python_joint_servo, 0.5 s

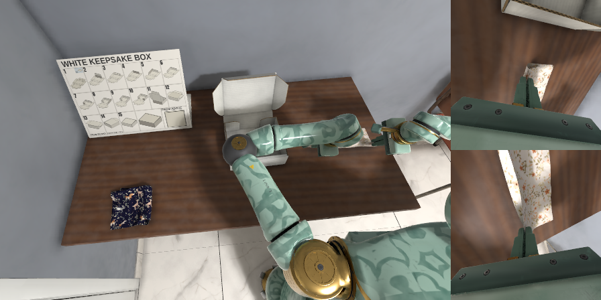R joints 118 36 -96 119 -135 100 -37, 546 -122 61, 35 0 -94, 94 1 35, 2. L joints 109 32 -86 118 -146 112 139, 543 96 61, 36 0 -93, 93 1 36, 2. Torso joints 141. Base. Camera 121 408 764, 50 2 -87, -1 -100 -2
right.servo_j([2.066, 0.636, -1.679, 2.077, -2.360, 1.742, -0.652])
right.gripper.move(0.002)
left.servo_j([1.906, 0.550, -1.502, 2.052, -2.552, 1.963, 2.421])
left.gripper.move(0.002)
torso.move(0.141)
base.move(0.000, 0.000, 0.000)

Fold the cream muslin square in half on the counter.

right.servo_j([2.022, 0.665, -1.704, 2.242, -2.522, 1.763, -0.516])
right.gripper.move(0.000)
left.servo_j([1.873, 0.567, -1.555, 2.209, -2.689, 1.977, 2.559])
left.gripper.move(0.004)
